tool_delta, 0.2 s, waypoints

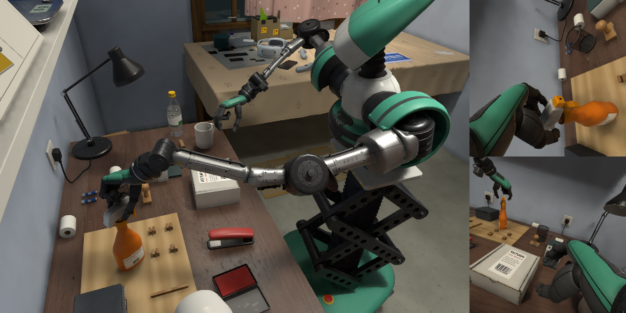R -26 635 1070, -15 86 -48, -93 -29 -23, 40, tips 15 19 125, 24 74 125, 6 75 126, -10 40 66, -21 39 60. L -298 599 596, -32 87 -38, 79 2 -61, 29, tips 15 -16 124, 15 -77 125, 6 -44 74, -10 -40 66, -22 -39 60. Base. Camera 821, 0 58 81, 100 0 0

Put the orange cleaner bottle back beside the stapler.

Rt500500500i500499500m500500500r500500500l501500500 L500500500500500500492t500495500i500505500m500500500r500500500l500500500 B500500500
